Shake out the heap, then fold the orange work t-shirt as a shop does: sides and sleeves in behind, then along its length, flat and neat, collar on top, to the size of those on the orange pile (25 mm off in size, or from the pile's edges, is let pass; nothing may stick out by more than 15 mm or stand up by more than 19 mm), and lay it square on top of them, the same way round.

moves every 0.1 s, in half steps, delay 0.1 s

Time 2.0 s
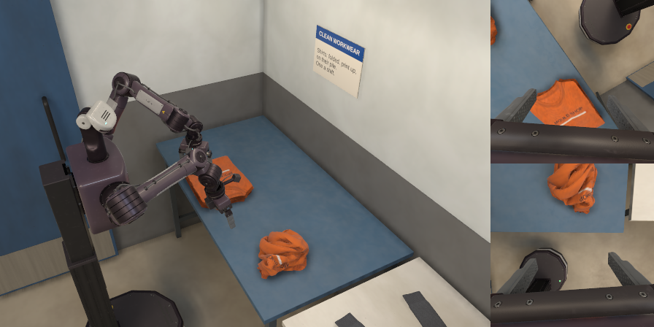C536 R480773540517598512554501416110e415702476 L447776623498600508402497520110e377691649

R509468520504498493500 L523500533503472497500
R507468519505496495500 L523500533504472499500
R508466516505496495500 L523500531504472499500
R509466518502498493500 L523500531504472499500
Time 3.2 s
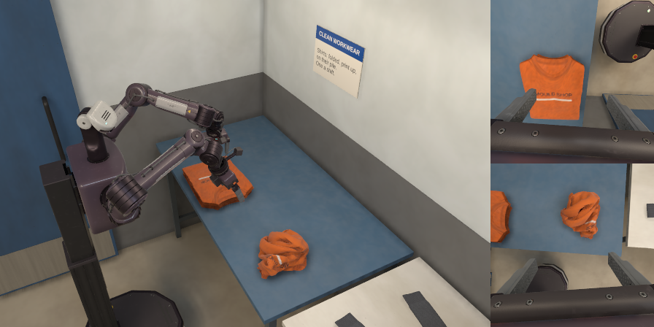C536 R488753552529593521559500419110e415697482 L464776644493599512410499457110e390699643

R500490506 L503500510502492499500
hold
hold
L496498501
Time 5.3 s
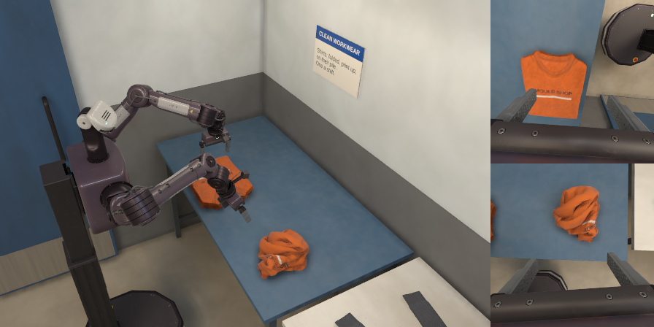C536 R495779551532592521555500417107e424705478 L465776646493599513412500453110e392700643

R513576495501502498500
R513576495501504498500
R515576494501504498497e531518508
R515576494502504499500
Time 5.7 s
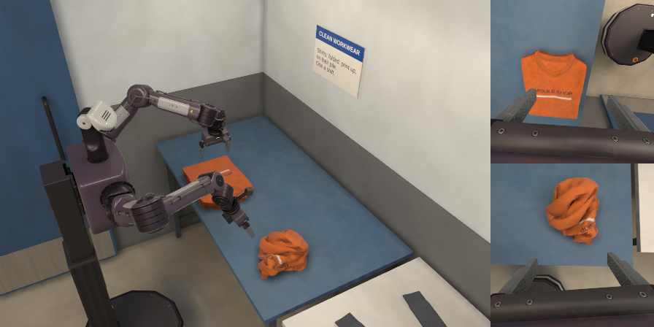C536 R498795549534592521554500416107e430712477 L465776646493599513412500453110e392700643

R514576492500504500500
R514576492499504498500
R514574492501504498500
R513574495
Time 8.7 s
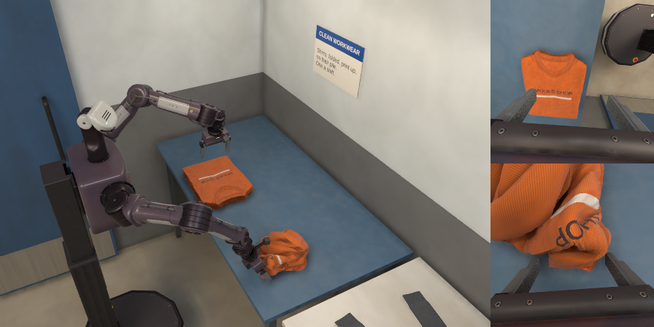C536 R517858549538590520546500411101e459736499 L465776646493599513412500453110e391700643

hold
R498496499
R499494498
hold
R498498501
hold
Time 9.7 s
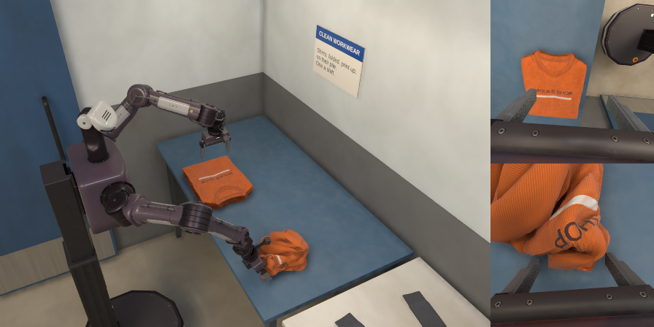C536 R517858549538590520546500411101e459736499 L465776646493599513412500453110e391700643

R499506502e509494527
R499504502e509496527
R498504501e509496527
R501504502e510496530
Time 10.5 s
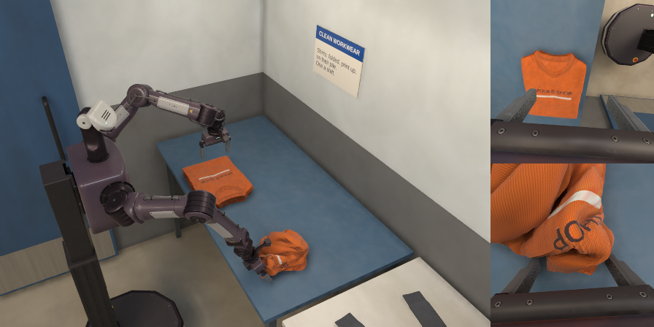C536 R518861549538590520546500411101e462732509 L464776646493599513412500453110e392700643

hold
R499498496500500500500
hold
hold
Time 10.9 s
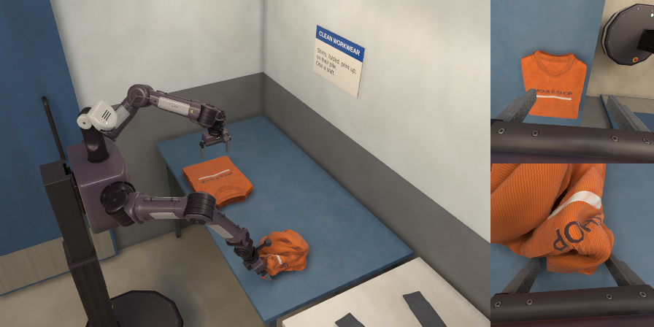C536 R518861549538591520546500411101e462733508 L465776646493599513412500453110e392700643

hold
R496498501500500500480
hold
hold
hold
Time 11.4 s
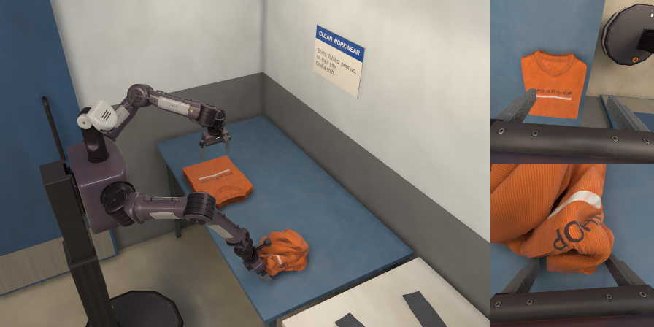C536 R518861549538591520546500411101e462733508 L465776646493599513412500453110e391700643

hold
hold
R499498502500498500480
hold
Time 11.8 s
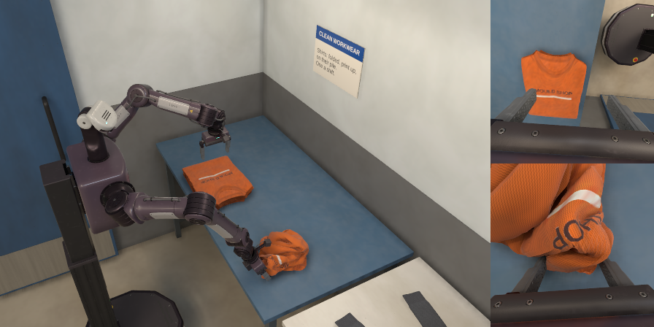C536 R517861549537591520547500411074e462733508 L465776646493599513412500453110e392700643

R498498501500500500500
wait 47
R498498501500500500490
R498498501500500500490
R498498501500500500490
hold
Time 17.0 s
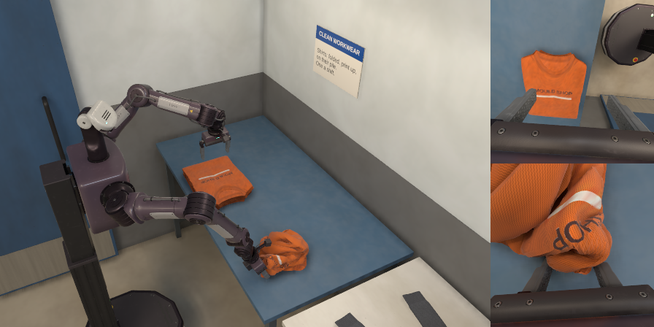C536 R517861549537591520547500412061e462733508 L465776646493599513412500453110e392700643

R497498503500500500490
R499498502499500498490
R497498503499500498494
R498498501500500500500
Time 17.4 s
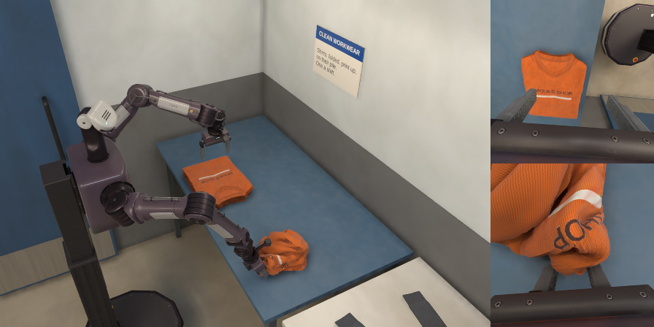C536 R518861549538591520547500412039e462733508 L465776646493599513412500453110e392700643

hold
hold
R498498501500500500490
R498498501500500500490
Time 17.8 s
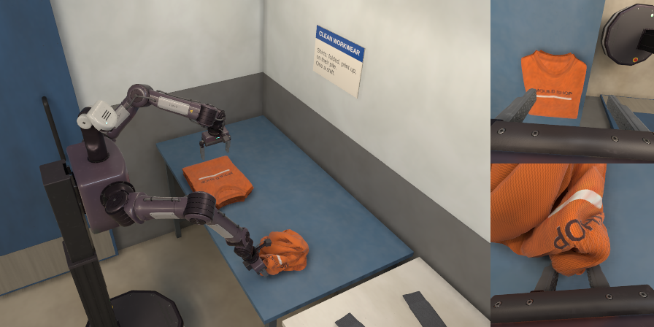C536 R518861549537591520547500412032e462733508 L465776646493599513412500453110e392700643

R498498501500500500490
hold
hold
R496498501499500498490
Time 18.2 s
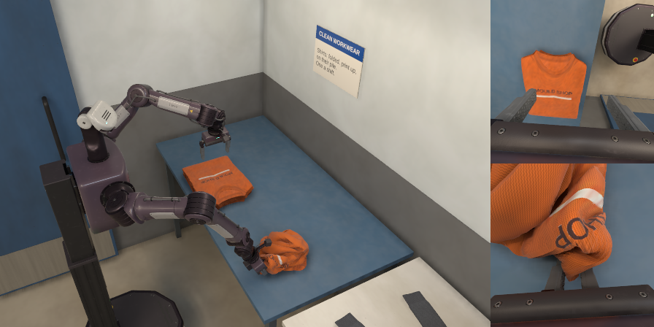C536 R518861549537591520547500412020e462733508 L465776646493599513412500453110e392700643

R496498501499500498490
R498498499500500500494
R498498499500500500494
hold
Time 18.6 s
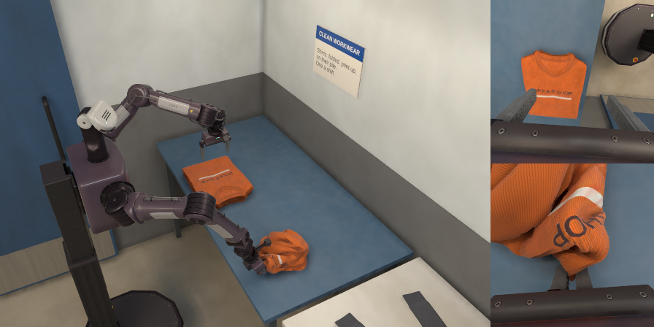C536 R517861549537591520547500412009e462733508 L465776646493599513412500453110e392700643

hold
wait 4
R499492502 L494498502500496500500
R497484503e497500490 L493498504500490500500
R497474505499500502500e493500481 L491500506499484498500e501500496
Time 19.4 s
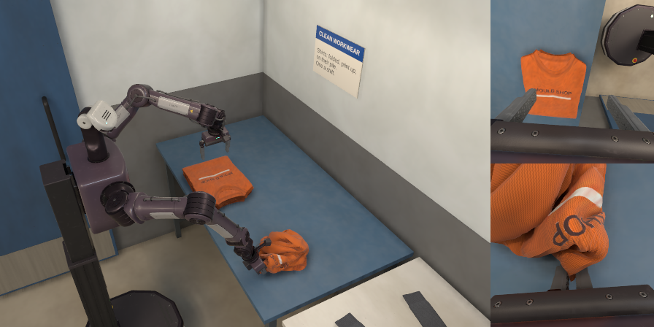C536 R518860549537591520547500412009e462733507 L464776646493599513413500451110e392700643

R497468505 L489500507499478498500e499500498
R495460505 L487500507499474498500e503504503
R495456505499500502500 L488500509498472499500e503504505
R496456507 L486500510498470499500e501504504
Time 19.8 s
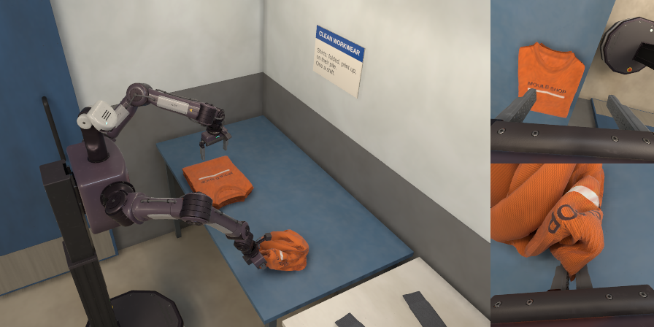C536 R517853550536591519547500412009e459730503 L463776648492599511423501436110e391699644

R496456509499500502500 L488500511499470498500e502504506
R496456507 L488500509499470498500
R496456507499500502500 L488500509499470498500
R495456505 L488500509499470498500e499502504
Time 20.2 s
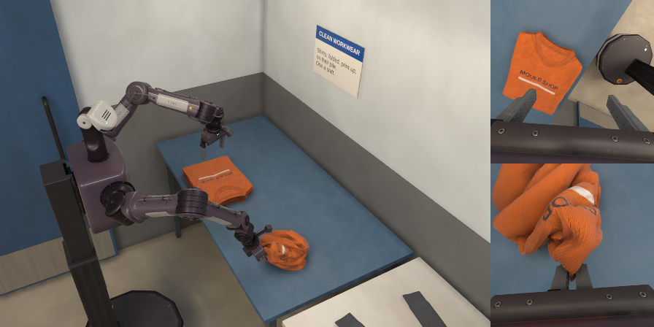C536 R517843552534592518547500412009e457724502 L461776650491599508440501420110e389699646

R498454507499500502500 L488500509498470499500e499500502
R495456505 L486498510498470499500
R496454507e490486494 L488500509499470498500
R496454507499500502500e493496487 L488500509499470498500e500502506
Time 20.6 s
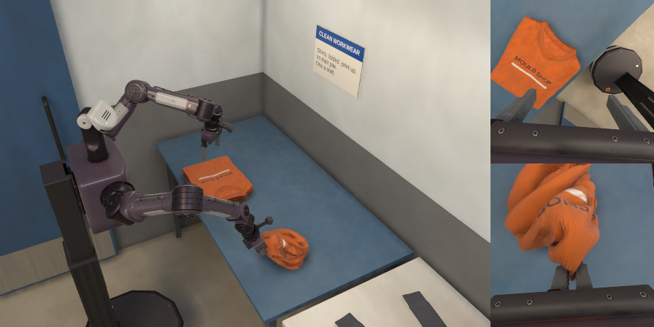C536 R516834553533593518547500412009e454719501 L459776652491599505461501408110e388699649

R498456507e494496493 L488500509499470498500e498500507
R495456505499500502500 L488498509499470498500
R496454507 L488500509498472499500
R494454508499500502500 L488500509498470499500
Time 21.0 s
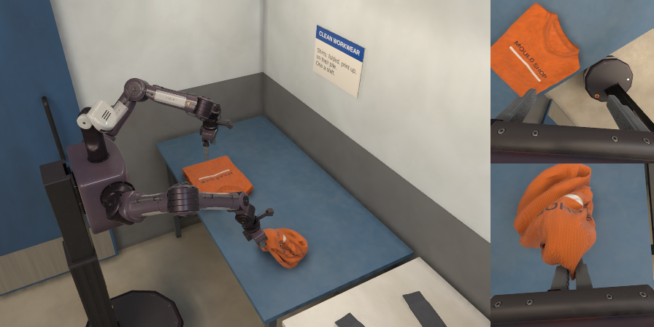C536 R516824555531594517547500412009e451716498 L458776653491600502483500401110e386698653

R492454508 L486500510500470500500e497500505
R491448506 L483500506500470500500e497498503
R486444504500498500500 L481498505499470502500e496504509
R485442506 L481498505499470502500e498502507
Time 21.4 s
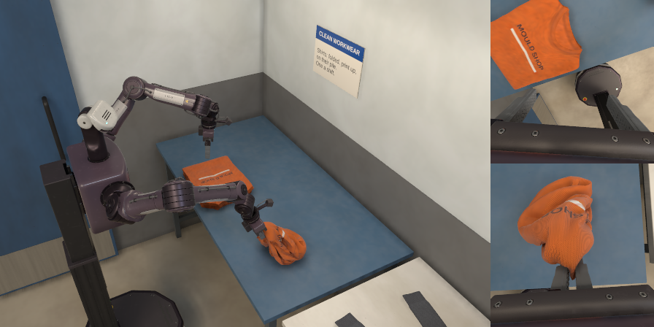C536 R515814556530594516547500412009e448712497 L455777655491600499506500400110e384698656

R485442506500498500500 L481500507499470502500e495498505
R487444505498496501500e489494490 L481500507499472502500e496502507
R487444507e491500488 L481498507499470502500e497504511
R487444505500498500500e488490495 L483498505499470502500e494502510
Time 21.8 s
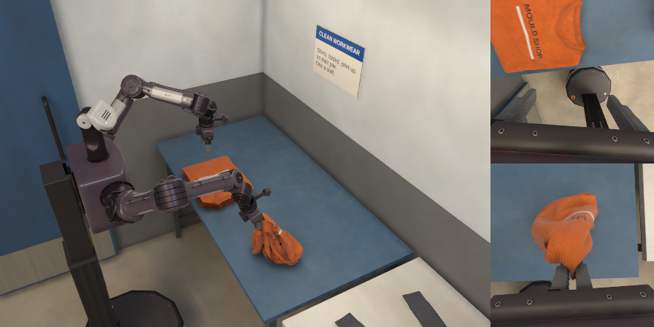C536 R512801557529594517549500413009e443708494 L452777657489599496529499404110e382698659

R487442505 L481498505499470502500e492498508
R485442506500498500500 L479500507499470502500e493502512
R484442508499496498500 L481500507499470502500
R486442508499496498500 L483500506499470502500
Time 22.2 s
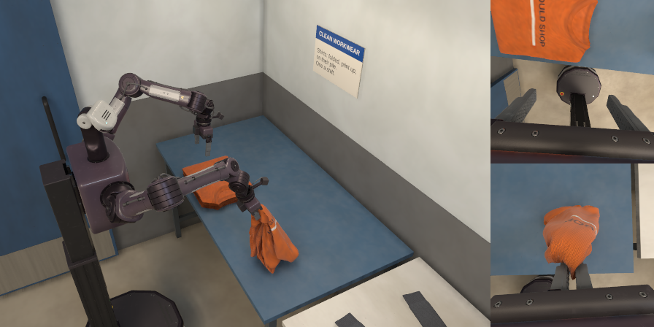C536 R510789558529594517550500414009e439705492 L448777658489599492551499414110e379697662

R485442506 L483500505499470502500e491502513
R487444505500498500500 L483500505499472502500e486498510
R485444506500496500500e493492504 L481498505499472502500e488502511
R485442506e499498502 L481498505499470502500e490506517
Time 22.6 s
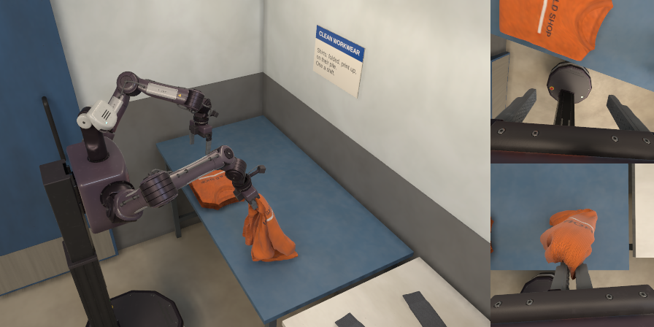C536 R507777560529594518552500415009e435701492 L445777659489599489569499428110e375698666

R485444506500498500500 L483498506498470501500
R481450505 L483500505499470502500
R476456504500498500500 L480500501497470503500e486506516
R468472498500496500500 L480498495494472502500e479502516
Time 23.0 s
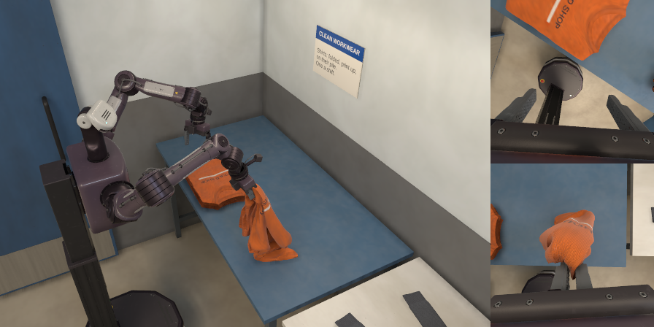C536 R504765561529594518554500416009e433699492 L442777660491598485584500446110e372699671

R459484494 L479498489492472500500e477506523
R455490493500498500500 L480498487492470500500
R455490493500496500500 L480498489492470500500
R457490495 L479500489492472500500
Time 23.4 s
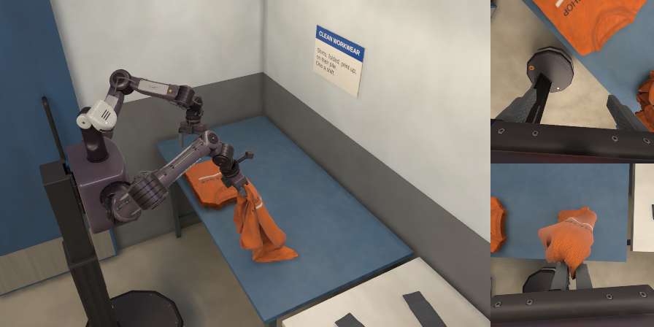C536 R496762560528594519556500417009e428699488 L438776657495597478594498467110e365700676

R457490495500498500500e480498487 L480500489492472500500
R455490495500496500500e478498487 L480498489492472500500
R453490494 L480498489490472501500
R455490493500498500500 L480498487490472503500
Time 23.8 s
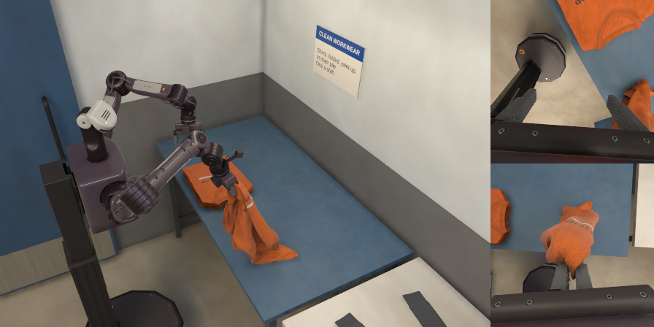C536 R486760558528594520558500418009e423700483 L434776655500596471599496489110e358705684

R457490493500498500500 L480498489492470502500
R457492493500496500500 L480498489492470500500
R457490493e476500488 L480498489492472500500
R455490495500498500500e469492492 L480498489492472500500
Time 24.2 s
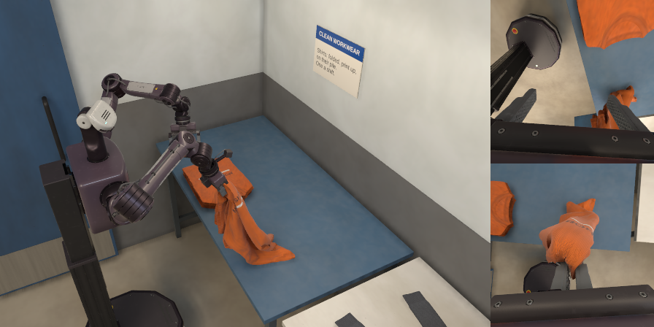C536 R477759557528594520559500419009e420702478 L431776652507594465599497512110e351711690

R455490493500496500500e473496491 L480498489492472500500
R459490494e482504488 L483500490492474500500
R467492494 L487500491494478500500
R476494496500498500500 L490498492494484502500
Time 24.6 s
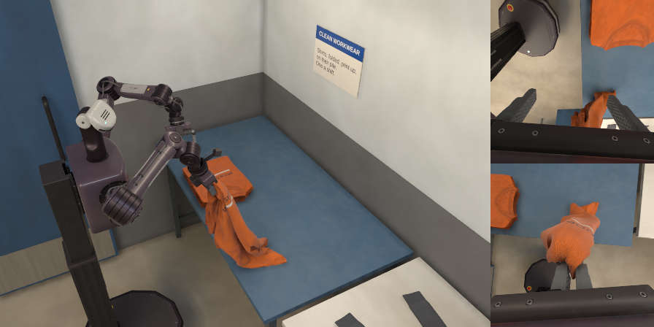C536 R468757555528594521560500420009e413702475 L427776650514591462595499532110e343717694

R483496496e487496499 L492498494496490501500
R489498497e488494503
L496498499500498500500
hold
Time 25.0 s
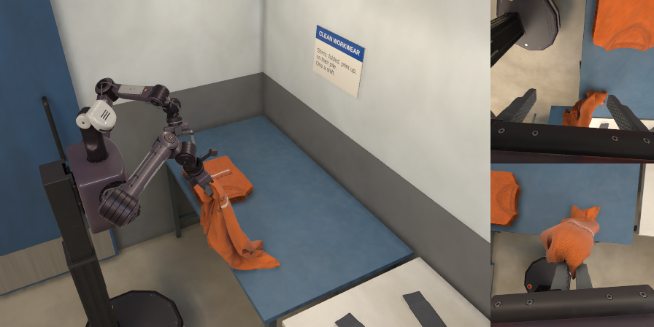C536 R465756555527594521561500421009e411702474 L426776649516591461592500539110e341719695

hold
hold
hold
L498500499
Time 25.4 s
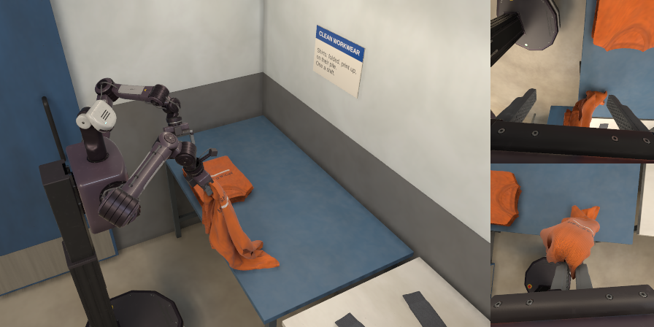C536 R465756555527594521561500421009e410702474 L426776649517591461592500539110e340719695

L499500496
hold
hold
hold
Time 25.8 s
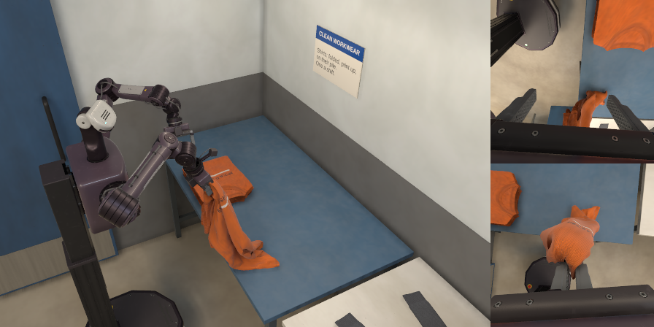C536 R465756555527594521561500421009e410702474 L426776649516591461592500539110e341719695

hold
hold
hold
hold
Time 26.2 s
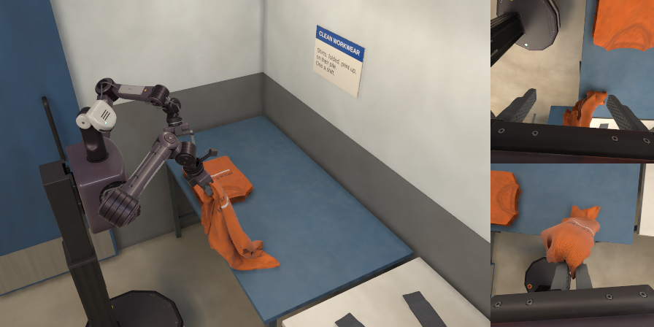C536 R465756555527594521561500421009e410702474 L426776649516591461592500539110e341719695

hold
hold
hold
hold
hold
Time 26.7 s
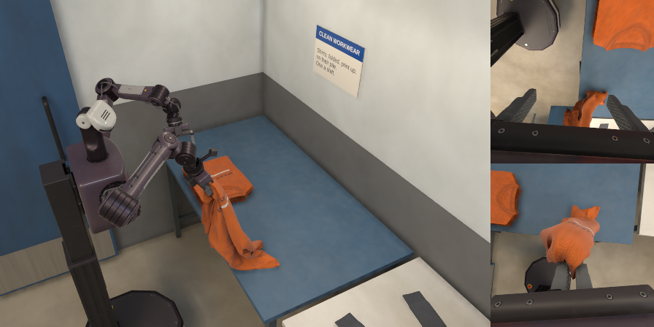C536 R465756555527594521561500421009e410702474 L426776649516591461592500539110e341719695

hold
hold
hold
hold
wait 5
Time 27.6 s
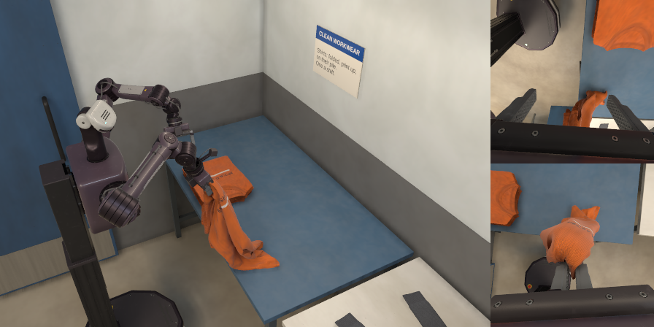C536 R465756555527594521561500421009e410702474 L426776649516591461592500539110e341719695

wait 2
L501504487497498497500
L503508472495494495500
L507514457492490492500
L510518444487488489496
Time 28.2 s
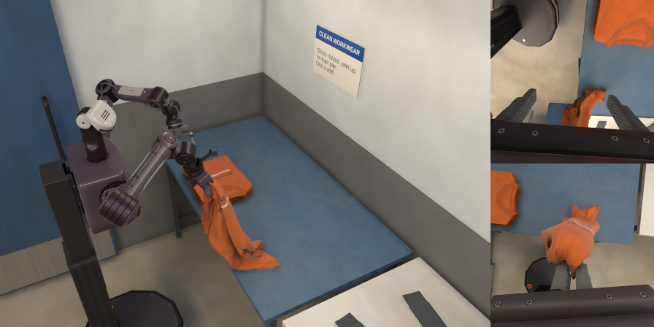C536 R465756555527594521561500421009e410702474 L427778645520589459591499542110e340721696

L513522431484484488500e496524509
L515526424484482486494e503520505
L516526419483482484500
L516526419481482484500
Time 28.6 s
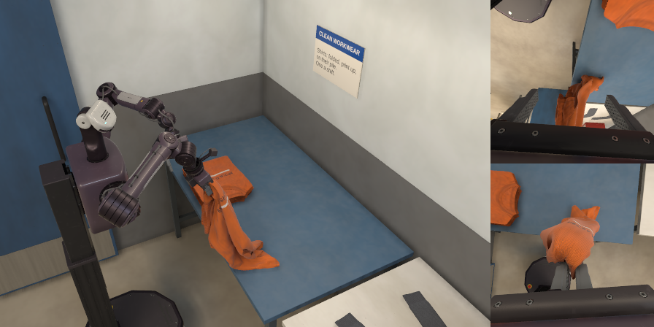C536 R465756555527594521561500421009e410702474 L431783629534582453585495553104e340726698

R498500499 L516526419481482484500
L516526419481482484496
L517526421481480484500e548510496
L517526421482480486500
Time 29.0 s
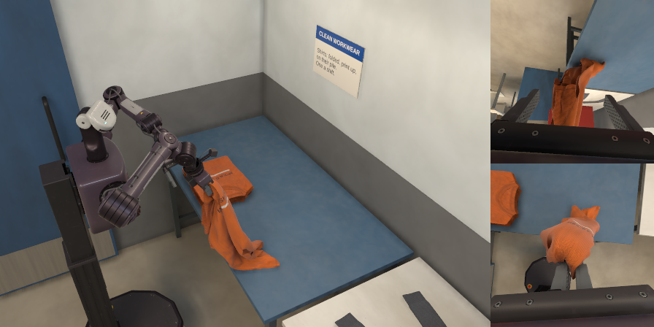C536 R465756555527594521561500421009e411702474 L435789611549570449576494565100e346731699

L517526421482482486500
L517526421483482484496
L515526424483482484500
L513526424483482484500e591542470
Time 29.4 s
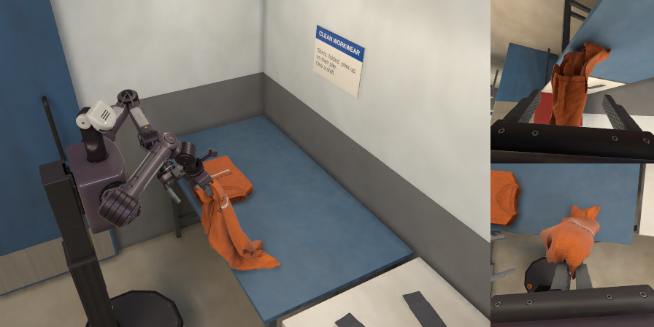C536 R465756555527594521561500421009e410702474 L439795594564557448565496576096e362734697

L513524431484482486500
L512520441487486489500
L507514457491490490500
L503510472494492493497
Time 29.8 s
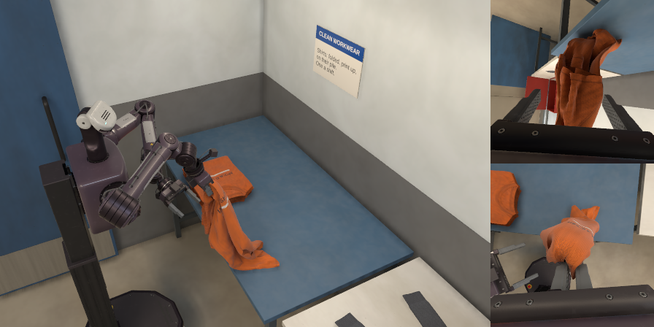C536 R466756555527594521561500421009e410702474 L443800580574545451555499583096e380745690

L501506487495496497500
hold
L496498499499500498500
hold
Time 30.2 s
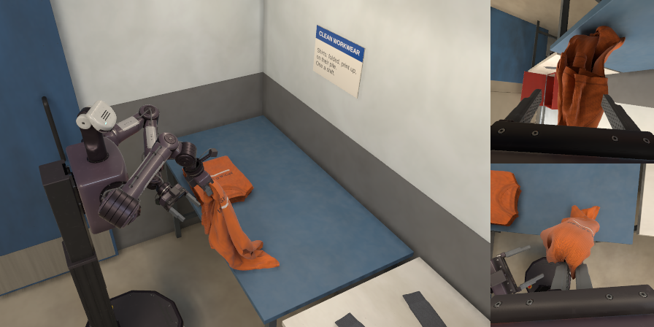C536 R465756555527594521561500421009e410702474 L444802577577542452553500585093e384750687

hold
hold
hold
L502500499501496502500
L505500497501492502500
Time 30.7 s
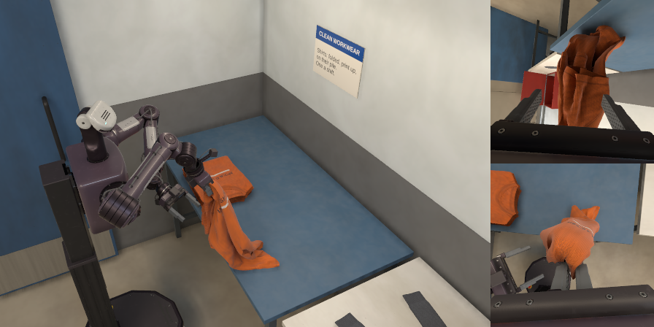C536 R466756555527594521561500421009e410703474 L443802577577542452553500585093e384750687

L510500491503488503500
L513504488503484505500
L517504485504480507500e548532454
L521502484504478507500
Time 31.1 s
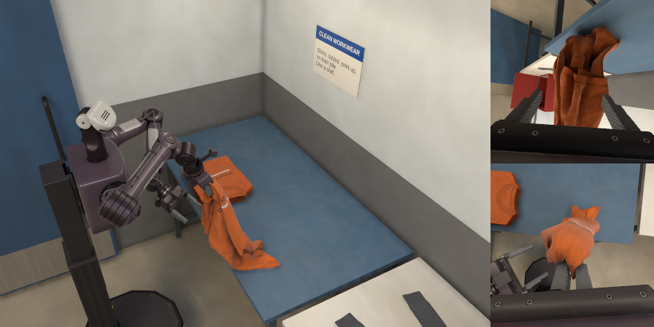C536 R465756555527594521561500421009e410702474 L446802575580545460545500589093e390752682

L521500484504476507500
L521502484504476507500
L523504486502478506500
L524508488501482504500
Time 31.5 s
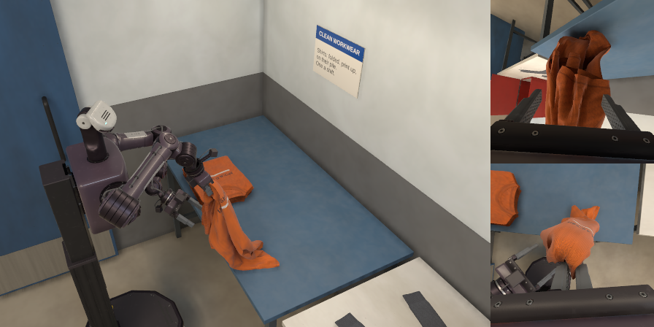C536 R466756555527594521561500421009e410702474 L451803571582551475529500596093e400769667

L527514491503490503500
L531520492
L530520494
L526516497
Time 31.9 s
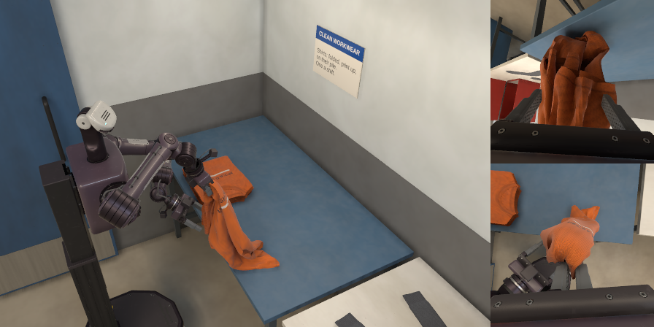C536 R465756554527594521561500421009e410702474 L458806568583553482521500598093e403774659

L518510497
L512506497
hold
L498500501
